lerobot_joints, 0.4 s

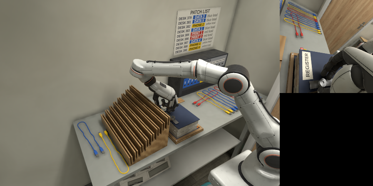R joints -35 32 68 -82 155 89, 522 235 123, -2 -2 -100, -54 -84 3, 32, tips 21 39 177, 34 92 178, 9 93 178, -14 56 89, -31 57 79. Torso joints 344. Base. Camera -99 696 705, 76 -37 -53, -45 -89 -1
{"j1.pos": -34.9, "j2.pos": 32.2, "j3.pos": 67.6, "j4.pos": -81.6, "j5.pos": 155.3, "j6.pos": 88.8, "grip.pos": 23, "thumb_x.pos": 21.3, "thumb_y.pos": 39.1, "thumb_z.pos": 176.6, "index_x.pos": 33.5, "index_y.pos": 92.0, "index_z.pos": 177.8, "middle_x.pos": 9.0, "middle_y.pos": 92.8, "middle_z.pos": 177.9, "ring_x.pos": -13.8, "ring_y.pos": 56.4, "ring_z.pos": 89.4, "little_x.pos": -31.1, "little_y.pos": 56.5, "little_z.pos": 79.0, "t1.pos": 344.4, "forward.pos": 0.0, "left.pos": 0.0, "turn_left.pos": 0.0}

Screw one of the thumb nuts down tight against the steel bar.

{"j1.pos": -35.9, "j2.pos": 31.2, "j3.pos": 68.9, "j4.pos": -80.9, "j5.pos": 151.9, "j6.pos": 87.8, "grip.pos": 24, "thumb_x.pos": 21.5, "thumb_y.pos": 38.5, "thumb_z.pos": 176.7, "index_x.pos": 33.5, "index_y.pos": 93.2, "index_z.pos": 177.8, "middle_x.pos": 9.0, "middle_y.pos": 93.2, "middle_z.pos": 178.0, "ring_x.pos": -13.8, "ring_y.pos": 56.9, "ring_z.pos": 93.3, "little_x.pos": -30.6, "little_y.pos": 56.7, "little_z.pos": 81.7, "t1.pos": 344.6, "forward.pos": -0.1, "left.pos": 0.0, "turn_left.pos": 0.0}
